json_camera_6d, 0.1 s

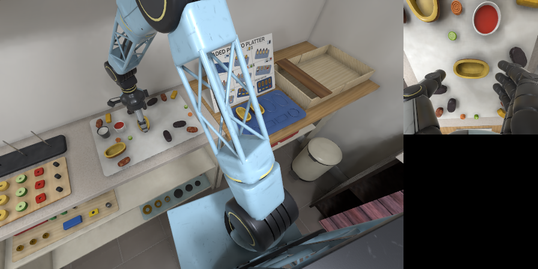R -291 -81 896, 0 57 82, -39 -76 52, 114, tips 0 -69 175, 30 68 178, 0 68 178, -30 68 178. Camera 761, 0 -57 -82
{"arm": {"position": [-0.291, -0.081, 0.896], "rotation": [-0.919, 0.324, -0.225, -0.394, -0.758, 0.520], "gripper": 0.114, "thumb": [0.000, -0.069, 0.175], "index": [0.030, 0.068, 0.178], "middle": [0.000, 0.068, 0.178], "ring": [-0.030, 0.068, 0.178]}}

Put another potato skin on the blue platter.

{"arm": {"position": [-0.292, -0.070, 0.912], "rotation": [-0.922, 0.317, -0.220, -0.386, -0.760, 0.523], "gripper": 0.110, "thumb": [0.000, -0.067, 0.175], "index": [0.030, 0.067, 0.178], "middle": [0.000, 0.067, 0.178], "ring": [-0.030, 0.067, 0.178]}}
